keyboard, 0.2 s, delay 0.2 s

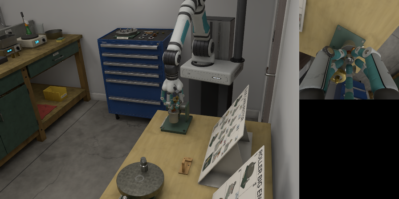R 73 688 1246, 0 100 0, -69 0 72, 30, tips 0 -23 146, 21 -7 147, 14 19 147, -13 19 147, -22 -7 147. Base. Camera 831, -3 46 89, 100 7 0

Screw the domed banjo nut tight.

> d1 q23
